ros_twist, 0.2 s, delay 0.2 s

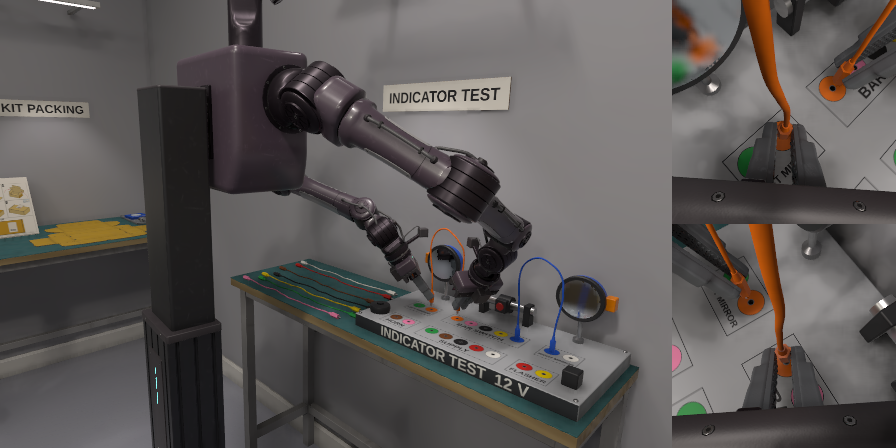R 516 -238 877, 21 58 -79, 93 -36 -2, 12. L 504 -143 880, 45 -42 -79, -67 -74 1, 12. Base. Camera -421 -927 1316, 60 77 -21, 79 -61 1

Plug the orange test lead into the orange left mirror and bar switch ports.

right_twist: {linear: {x: -0.005, y: -0.003, z: -0.027}, angular: {x: 0.00, y: 0.00, z: 0.00}}
right_gripper: {position: 0.000}
left_twist: {linear: {x: 0.002, y: -0.003, z: -0.023}, angular: {x: 0.01, y: 0.01, z: -0.05}}
left_gripper: {position: 0.000}
cmd_vel: {linear: {x: 0.000, y: 0.000}, angular: {z: 0.00}}
